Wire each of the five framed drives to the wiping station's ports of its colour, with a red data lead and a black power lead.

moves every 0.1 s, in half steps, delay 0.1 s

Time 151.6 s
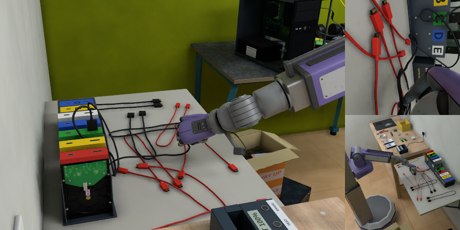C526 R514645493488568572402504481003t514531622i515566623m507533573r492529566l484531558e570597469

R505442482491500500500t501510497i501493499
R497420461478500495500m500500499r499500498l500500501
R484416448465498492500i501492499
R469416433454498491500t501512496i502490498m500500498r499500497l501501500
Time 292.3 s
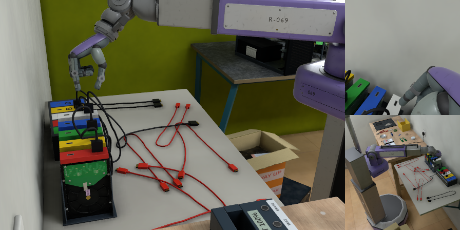C526 R449599484509593464404499471016t515523622i515572623m506537586r492532579l482533570e495554509

R512476404526498508500t500504500i500499500
R514496385528496509500t500504500
R514510383528496509500t500504500
R512526384528496509500t500504500i500499500
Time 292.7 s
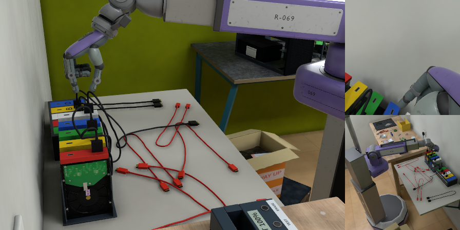C526 R451594465505598481405499469008t515529622i515567623m506537586r492532579l482533570e498547490

R512538393527498510500t500504500
R510548413521498508500t500504500
R508550437513498505500t499504500i500499500
R505548464507498501500t499504500i500499500
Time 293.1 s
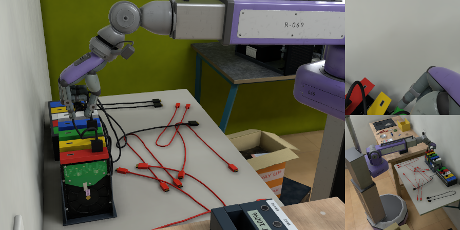C526 R452602446500600498405500468002t516534622i515566623m506537586r492532579l482533570e502551466

R503542483t500504500
R502526495t500504500i500498500
Rt500504500i500498500
Rt500504500i500497500
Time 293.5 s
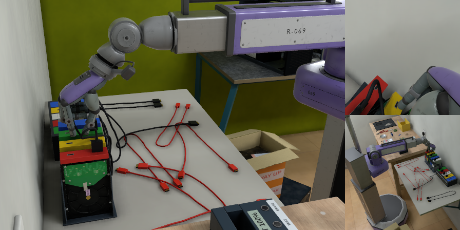C526 R453609443501600500406501467000t515538622i515564622m506537586r492532579l482533570e502558461

Rt500504500i501496499
Rt500504500i501495499
hold
Ri499504501m500499500
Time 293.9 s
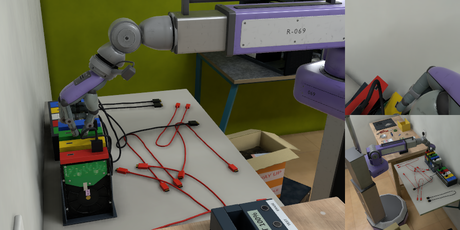C526 R453609442501600500406501467000t515540623i516560622m506537587r492532579l482533570e502558461

R502498504i499505501
Ri499503501
Ri500497500
Ri501496499
